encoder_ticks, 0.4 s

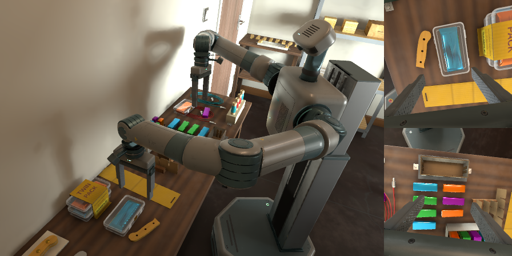R joints 101 50 -78 129 -68 91 -68, 439 -183 231, -4 19 -98, 52 84 14, 104. L joints 103 37 -109 82 102 -81 105, 694 270 113, 0 1 -100, 88 -47 -1, 104. Torso joints 615. Camera 604 943 833, -10 -83 -56, -99 7 8
3195,2622,1157,3513,1274,3081,1275,104,3224,2466,804,2984,3209,1129,3241,104,615

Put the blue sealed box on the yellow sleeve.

3195,2623,1157,3514,1275,3081,1275,104,3168,2449,807,2876,3193,1151,3181,104,615
